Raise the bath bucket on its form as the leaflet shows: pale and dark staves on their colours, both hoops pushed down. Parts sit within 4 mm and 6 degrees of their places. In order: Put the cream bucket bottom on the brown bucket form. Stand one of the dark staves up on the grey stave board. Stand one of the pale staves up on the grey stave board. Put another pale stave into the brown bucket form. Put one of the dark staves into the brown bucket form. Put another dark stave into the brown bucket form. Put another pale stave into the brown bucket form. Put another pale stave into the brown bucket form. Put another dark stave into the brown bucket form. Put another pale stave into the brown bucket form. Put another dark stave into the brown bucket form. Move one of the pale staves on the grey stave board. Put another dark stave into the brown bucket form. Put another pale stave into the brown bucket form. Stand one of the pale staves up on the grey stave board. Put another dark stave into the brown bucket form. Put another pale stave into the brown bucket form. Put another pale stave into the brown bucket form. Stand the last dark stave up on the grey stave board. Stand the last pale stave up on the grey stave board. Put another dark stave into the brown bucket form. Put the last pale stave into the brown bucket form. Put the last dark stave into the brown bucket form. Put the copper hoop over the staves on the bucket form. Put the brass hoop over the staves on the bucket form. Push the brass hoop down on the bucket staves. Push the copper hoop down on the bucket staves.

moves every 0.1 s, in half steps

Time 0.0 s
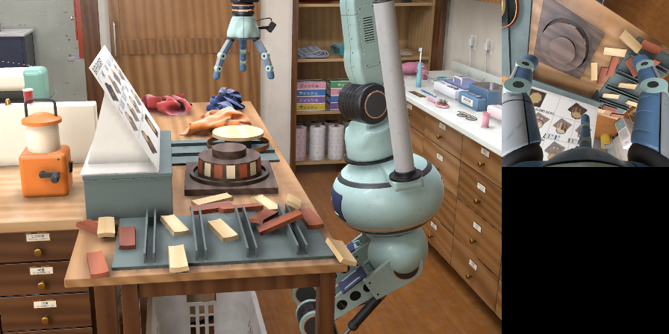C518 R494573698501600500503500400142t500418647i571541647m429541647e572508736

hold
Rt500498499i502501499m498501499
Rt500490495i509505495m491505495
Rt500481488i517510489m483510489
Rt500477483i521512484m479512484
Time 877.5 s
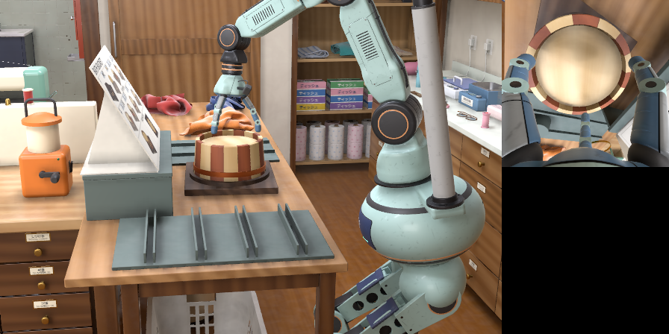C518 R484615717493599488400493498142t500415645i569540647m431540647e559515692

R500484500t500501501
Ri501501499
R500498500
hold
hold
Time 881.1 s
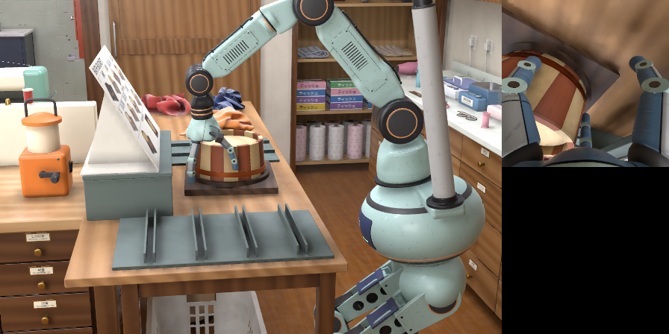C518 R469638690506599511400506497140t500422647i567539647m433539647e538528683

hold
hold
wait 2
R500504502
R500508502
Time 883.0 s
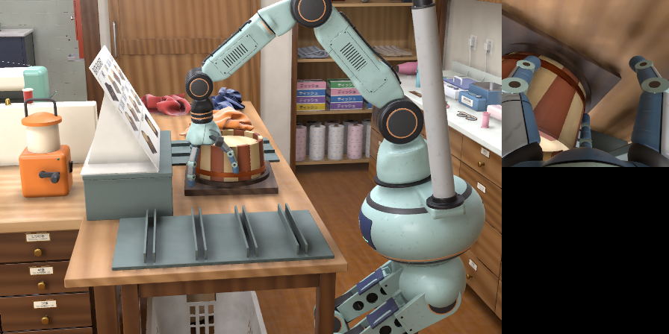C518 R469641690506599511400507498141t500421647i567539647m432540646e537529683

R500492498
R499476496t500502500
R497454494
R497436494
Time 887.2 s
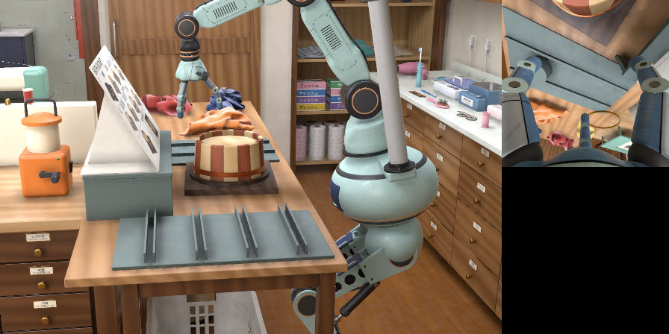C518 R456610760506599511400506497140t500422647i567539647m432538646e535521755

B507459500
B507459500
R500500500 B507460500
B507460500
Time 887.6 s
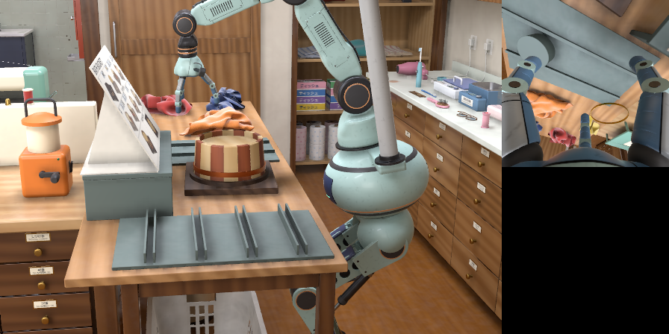C518 R452610778506599511400506497140t500422647i567539647m432538646e532521772

B507459500
B507460500
B507461500
B507461500
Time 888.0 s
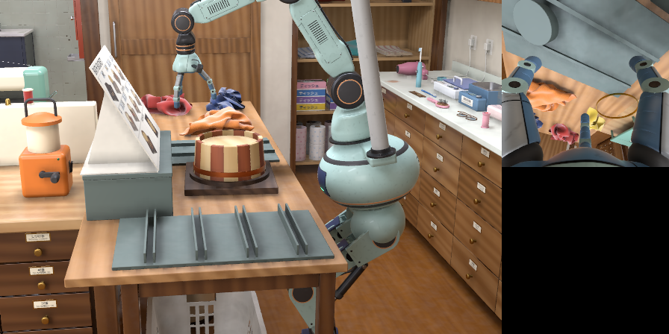C518 R449610795506599510400506497140t500422647i567539647m432538646e528521790

B507461500
B507462500
B506462500
B506463500
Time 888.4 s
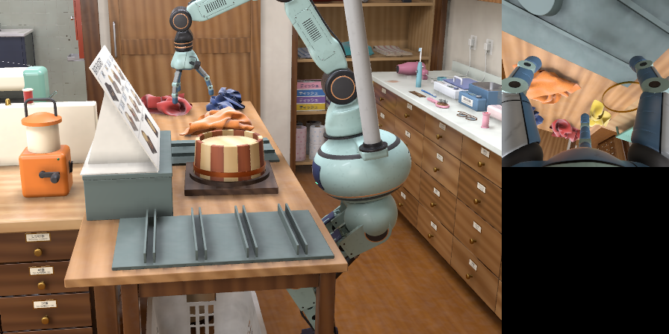C518 R446610812506599511400506497140t500422647i567539647m432538646e525521806

B506464500
B506466500
B506468499
B506469499
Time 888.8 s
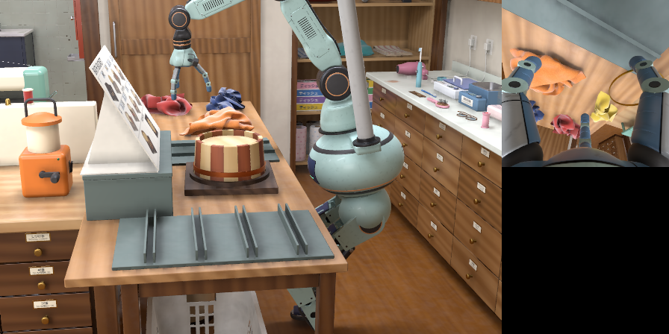C518 R443610827506599511400506498140t500422647i567539647m432538646e523521822

B505470500
B505471500
B505473500
B505474500
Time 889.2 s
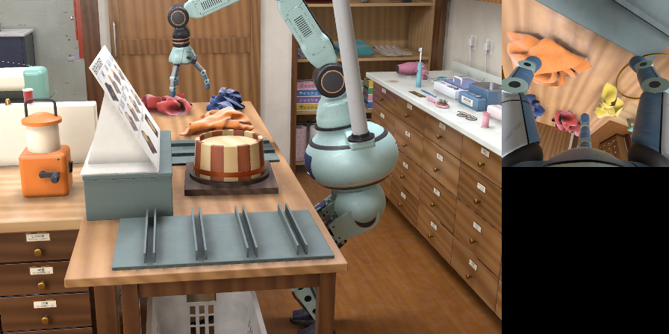C518 R441610840506599510400506498140t500422647i567539647m432538646e520521834

B504476500
B504478500
B503479500
B503481500
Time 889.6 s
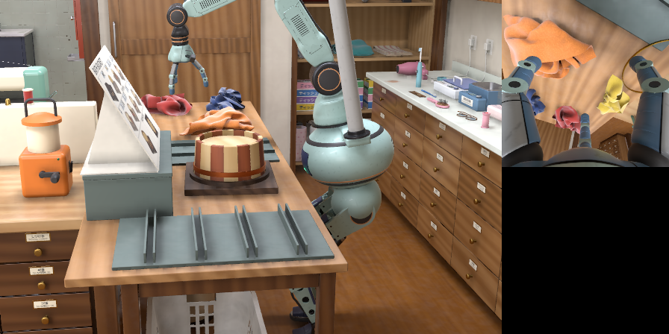C518 R439610850506599511400506498140t500422647i567539647m432538646e519521844

B503483500
B503485500
B502487500
B502490500
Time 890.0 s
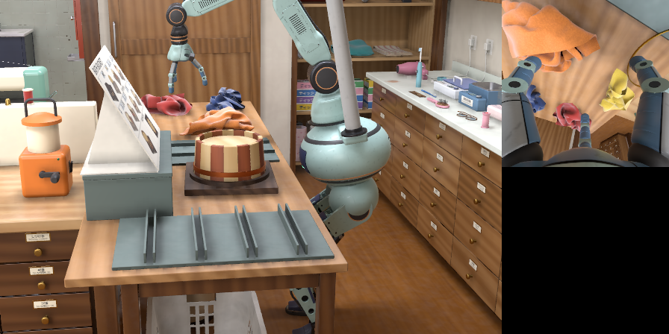C518 R438610856506599510400506498140t500422647i567539647m432538646e518521851

B502492500
B501494500
B500495500
hold
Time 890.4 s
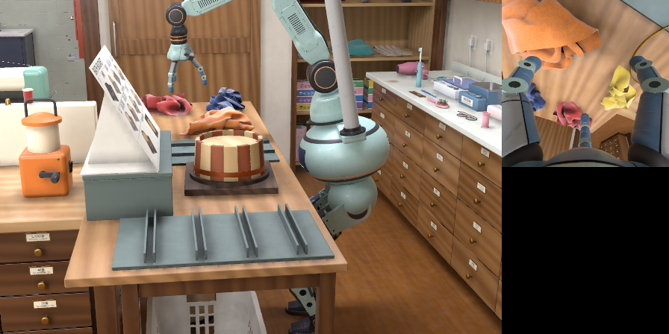C518 R438610859506599511400506498140t500422647i567539647m432538646e517521854

hold
hold
R479514486498496500500t500506500i496498500m506497501
R456528474496490501500t500512500i490495500m511494501
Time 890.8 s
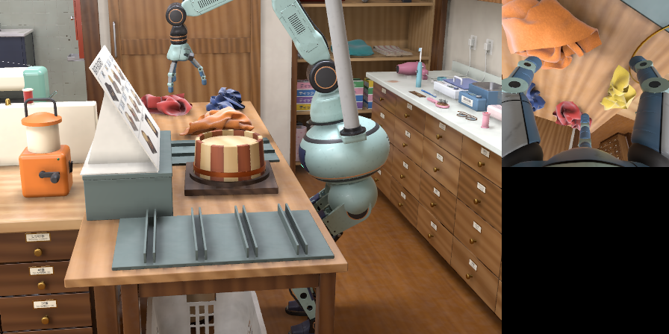C518 R435612857506599510400506495133t500426647i565537647m435537647e513524853

R431544460494486501500t500511500m511495500
R417552451494482503500t500507499i491495499m509495499
R412556446493482503500t500505499i493496499m503499499
R410558444493480503500t500504500i497498500m504498500
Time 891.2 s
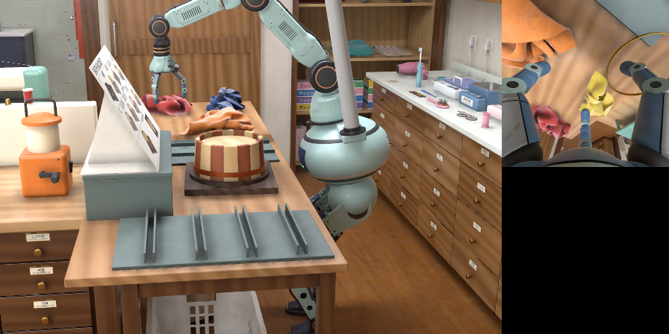C518 R420621848504600506401505484111t500436646i554532647m445531646e500534850

R410560444492480502500t500499501i497498501m504498501
R410560444492480502500t500505501i485491500m517490500
R410560444491482504500t500502500i499499500m501499500
R415556449493482503500t500509500i491494500m509495500
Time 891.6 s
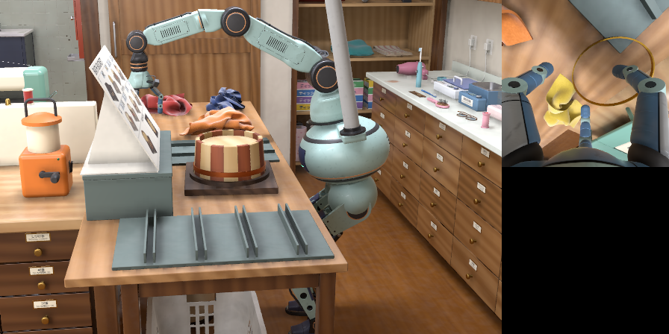C518 R398635835503600501405503469095t500440647i547527647m454527647e480564844

R435548462494486503500t500500499i507504500m493504500
R460540475496492503500i505503499
R482524489496496503500
R493514497
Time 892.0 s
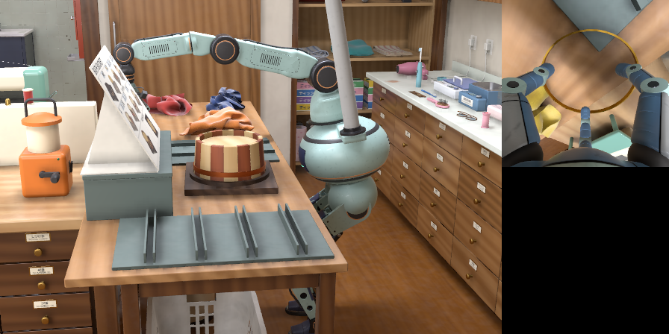C518 R391643831502600498407502463102t500441646i551529647m449529647e476577843

R498506500i501501500
R500502500500500500500
hold
hold
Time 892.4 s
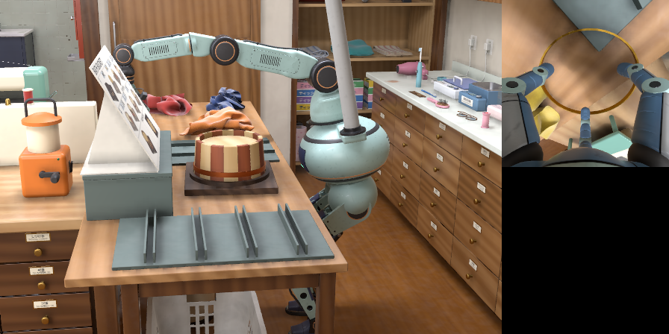C518 R391643831502600498407501463104t500440646i552530647m449530647e476577843

hold
R500502500
R500508500
R498512500
R498512502
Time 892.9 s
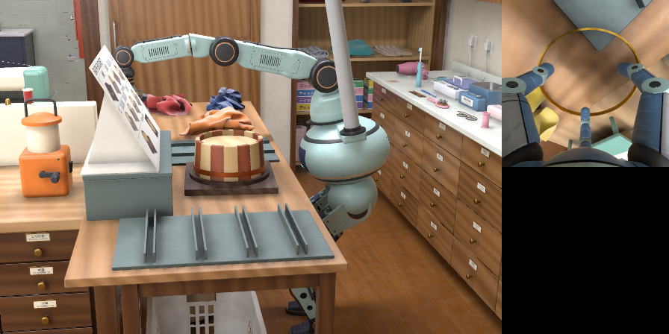C518 R390645831502600498407501463104t500440646i552530647m449530647e475578843

R500512502
R500510500
R498510500
R498512500
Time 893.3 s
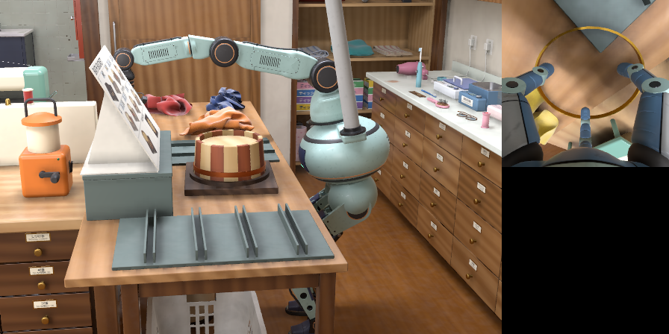C518 R390647831502600498407501463104t500440646i552530647m449530647e475579843

R498512502
R500512502
R500512502
R500510500
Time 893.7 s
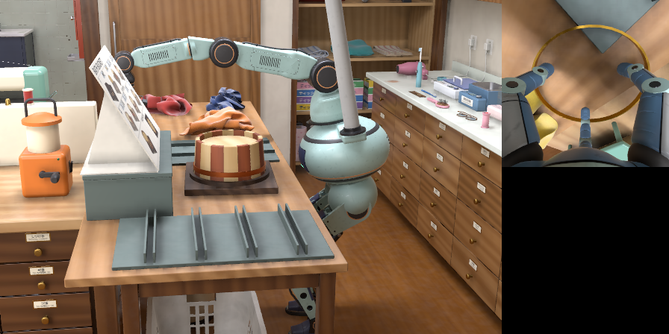C518 R390650832502600498407501463104t500440646i552530647m449530647e475579843

R500510500
R500510500
R500510500
R500508500
